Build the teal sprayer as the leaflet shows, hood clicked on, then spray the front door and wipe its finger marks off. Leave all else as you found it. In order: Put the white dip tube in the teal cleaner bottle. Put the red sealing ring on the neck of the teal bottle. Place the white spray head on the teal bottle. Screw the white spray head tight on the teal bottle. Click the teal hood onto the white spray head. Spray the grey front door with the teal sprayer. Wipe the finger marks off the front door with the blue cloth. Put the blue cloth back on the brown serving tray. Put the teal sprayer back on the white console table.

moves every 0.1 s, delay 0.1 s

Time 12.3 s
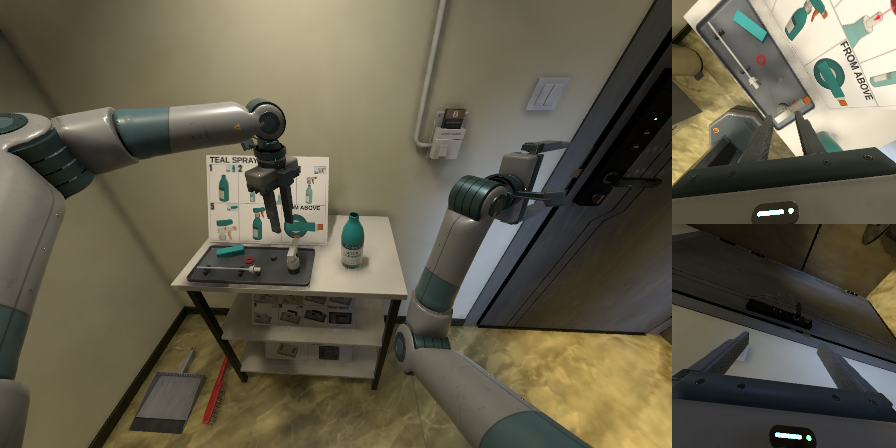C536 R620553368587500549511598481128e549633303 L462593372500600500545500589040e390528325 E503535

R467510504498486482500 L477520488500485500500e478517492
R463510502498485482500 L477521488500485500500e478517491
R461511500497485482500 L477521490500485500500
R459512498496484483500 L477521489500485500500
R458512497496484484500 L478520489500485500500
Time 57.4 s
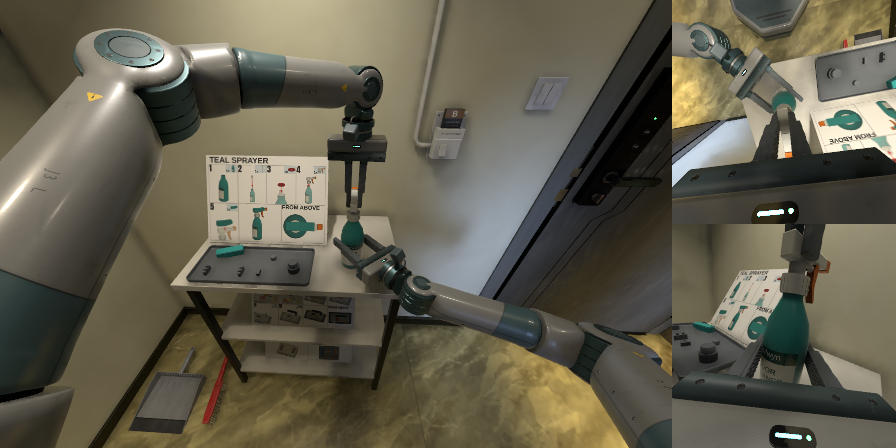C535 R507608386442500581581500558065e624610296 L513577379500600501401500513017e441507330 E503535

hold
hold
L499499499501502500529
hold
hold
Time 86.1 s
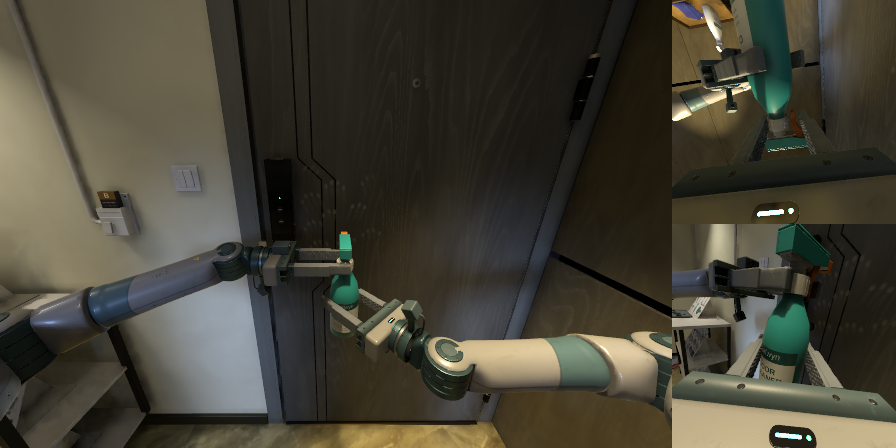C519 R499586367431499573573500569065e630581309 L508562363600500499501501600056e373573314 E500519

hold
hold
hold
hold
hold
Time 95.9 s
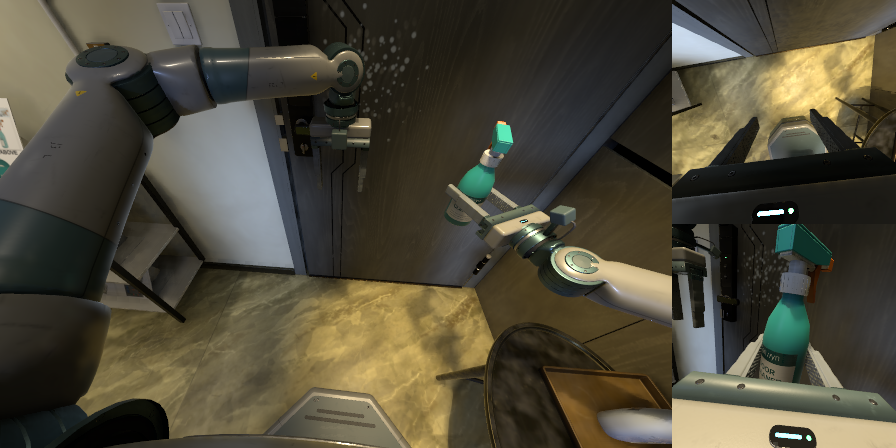C546 R579585366466500594594501534065e664567247 L503592372500600500599500490095e423526342 E506546

B500500469
B500500462
B500500455
B500500449
B500500444
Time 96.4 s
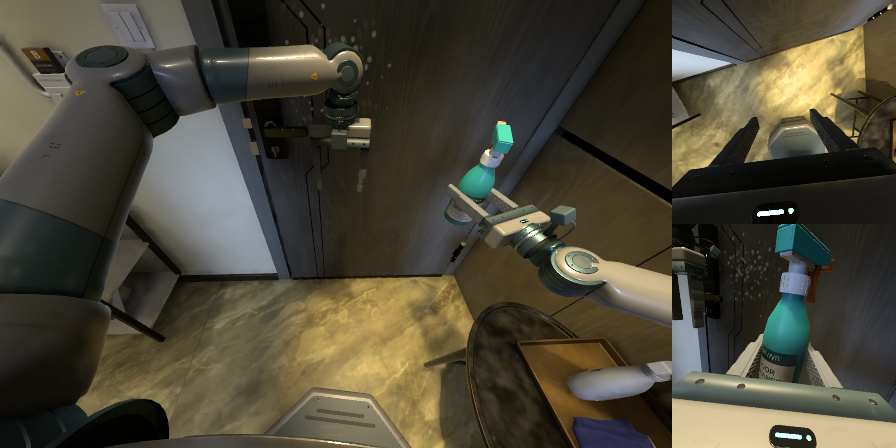C546 R579585366466500594594501534065e664567247 L503592372500600500599500490095e423526342 E506546

B500500438
B500500433
B500500429
B500500425
B500500422
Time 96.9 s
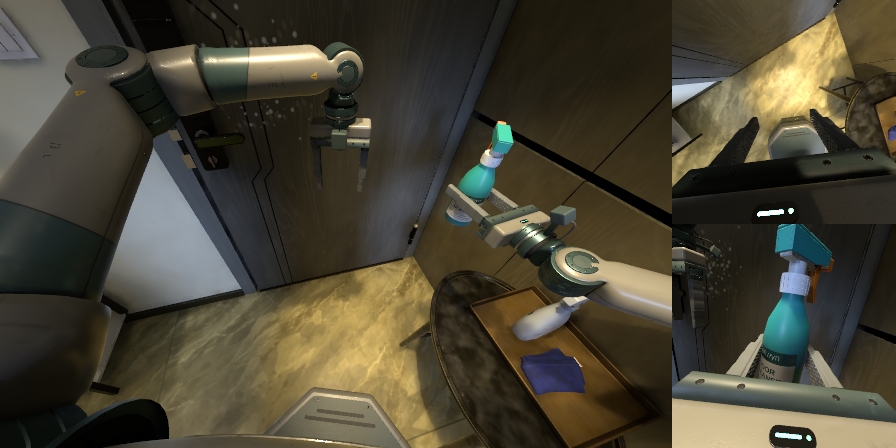C546 R579585366466500594594501534065e664567247 L503592372500600500599500490095e423526342 E506546

B500500419
B500500417
B500500416
B500500416
B500500415
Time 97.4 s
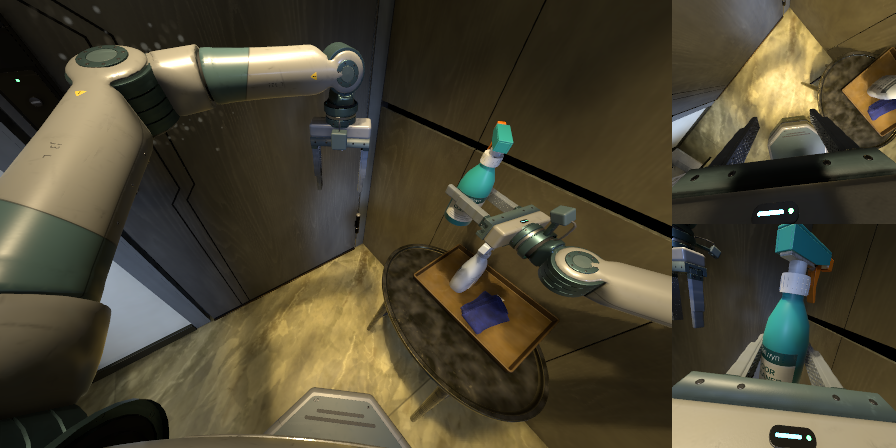C546 R579585366466500594594501534065e665567241 L503592372500600500599500490095e427526345 E506546

B500500416
B500500417
B500500419
B500500422
B500500425
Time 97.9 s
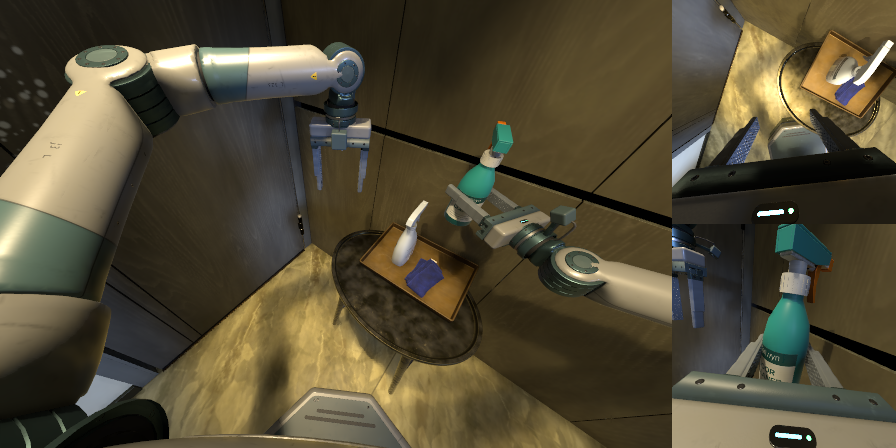C546 R579585366466500594594501534065e665567242 L503592372500600500599500490095e426526344 E506546

B500500429
B500500433
B500500438
B500500443
B500500449
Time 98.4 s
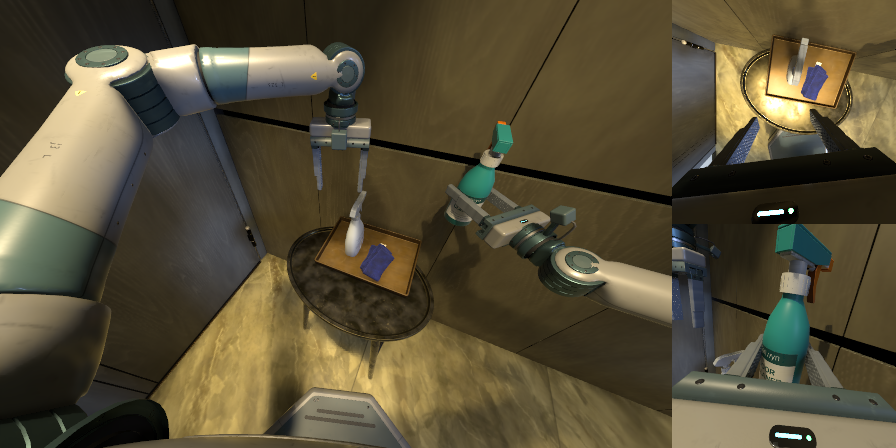C546 R579585366466500594594501534065e664567247 L503592372500600500599500490095e423526342 E506546

B500500455
B500500462
B500500469
B500500475
B500500482
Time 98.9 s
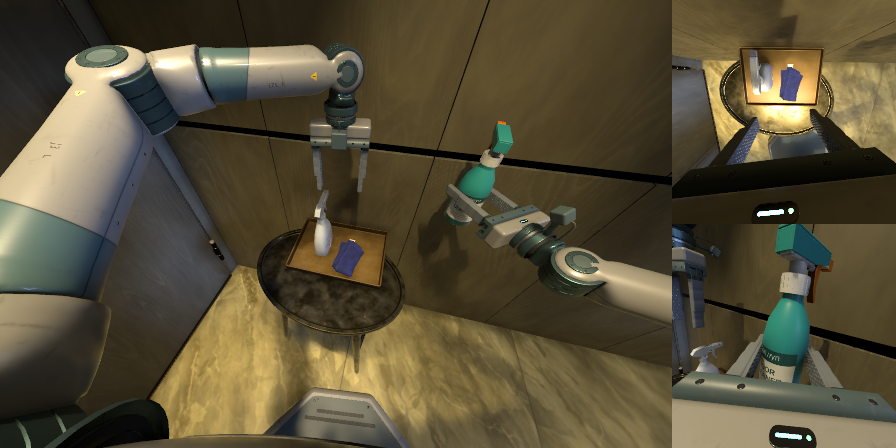C546 R579585366466500594594501534065e664567247 L503592372500600500599500490095e423526342 E506546

B500500490
hold
hold
hold
hold
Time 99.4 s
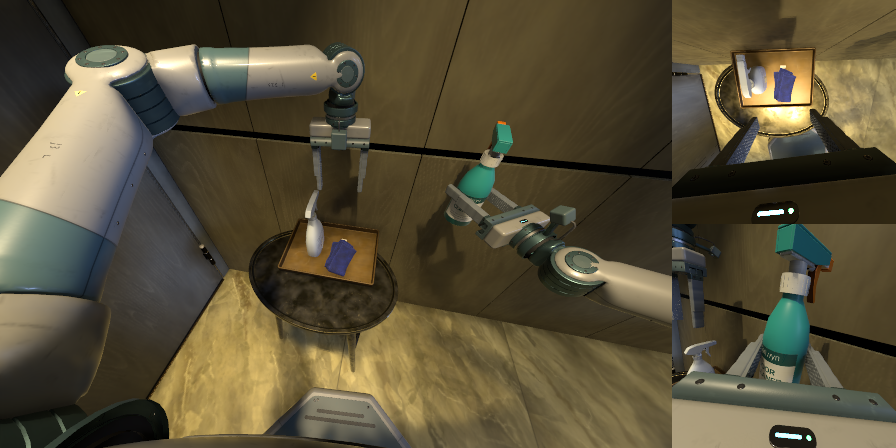C546 R579585366466500594594501534065e664567247 L503592372500600500600500490095e423526342 E506546

L500511500500501500510
L501524501500503500500
L501540503500505500500
L502549505500506500500
L502555505500506500500
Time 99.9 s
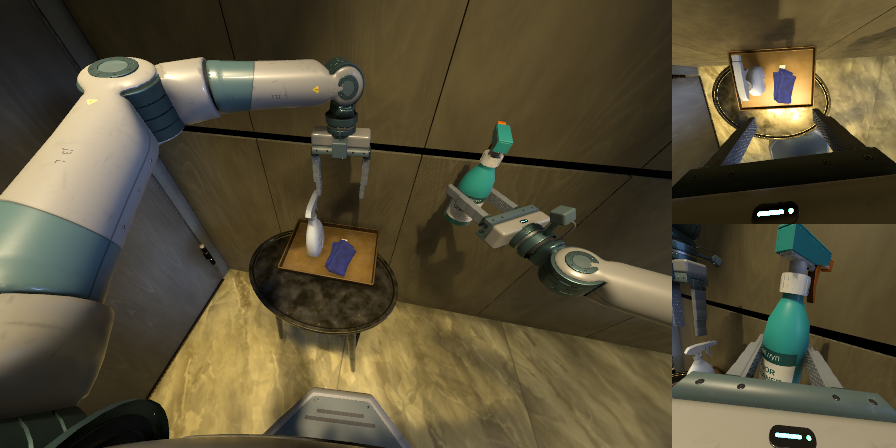C546 R579585366466500594594501534065e664567247 L503599373500600500599500487105e423530344 E506546

L503557505501506499500
L503558504501506499500e507533505
L503559504501507499500
L502558505501506500500
L502559504501506500500
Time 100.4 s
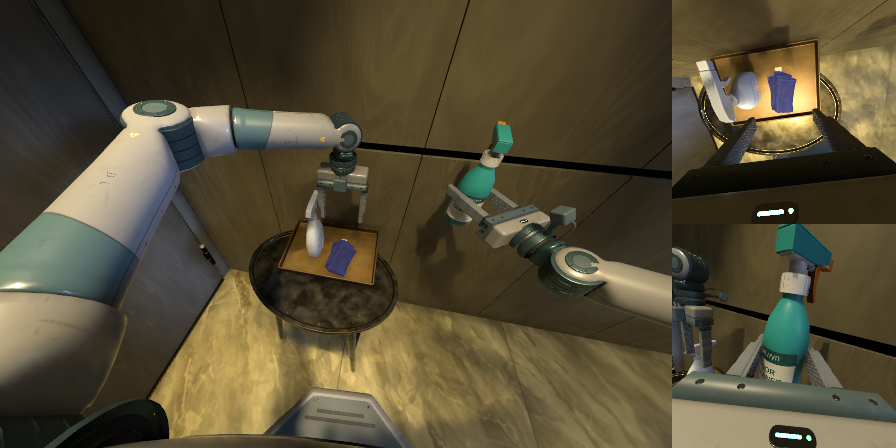C546 R579585366466500594594501534065e664567247 L505625375500600500597500477105e426545346 E506546

L501558503
L501558502501503500500
L500556501
L500552500
L499541499
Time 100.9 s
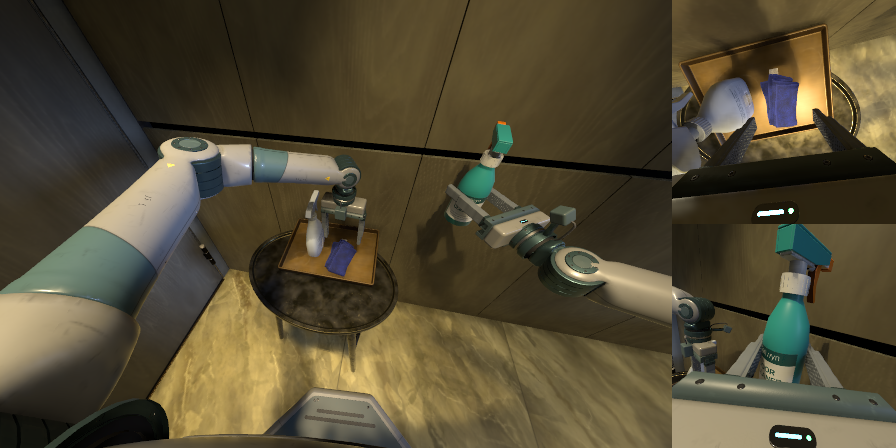C546 R579585366466500594594501534065e664567247 L506652377499600500596501471105e430562346 E506546

L499529499
L499515499
hold
L499500499500500499500
hold
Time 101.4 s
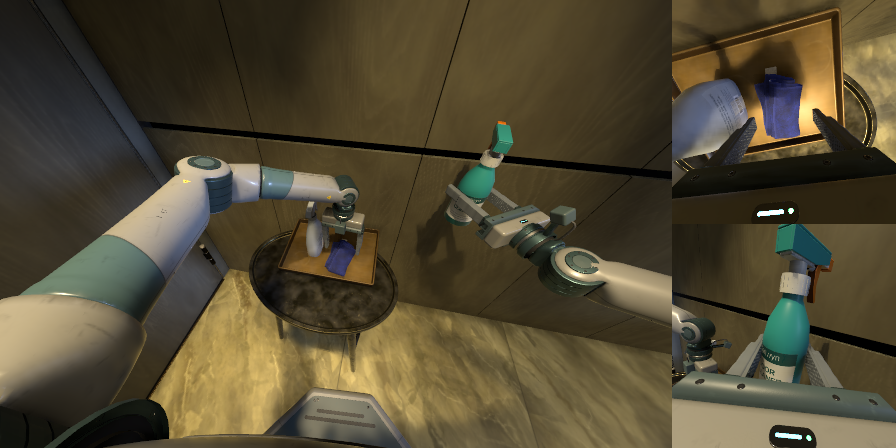C546 R579585366466500594594501534065e664567247 L506665377499600500596501471105e432570345 E506546

hold
hold
hold
L500498500
hold
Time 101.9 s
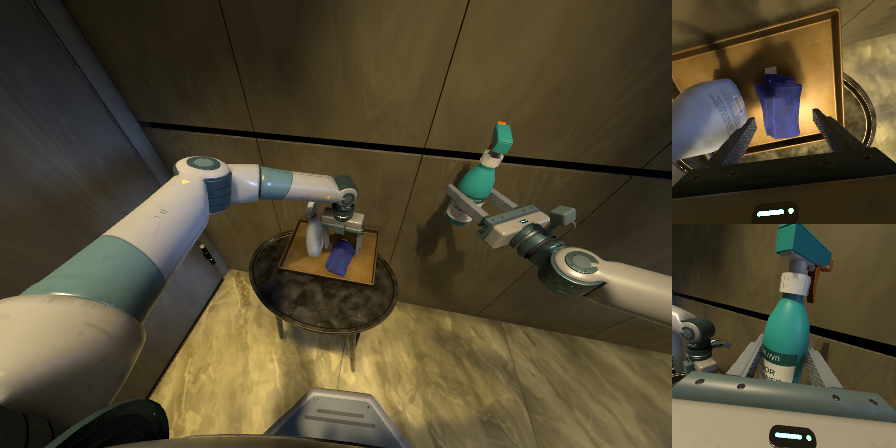C546 R579585366466500594594501534065e664567247 L506665377500600500596500471105e431570345 E506546

hold
L500499499
hold
hold
hold
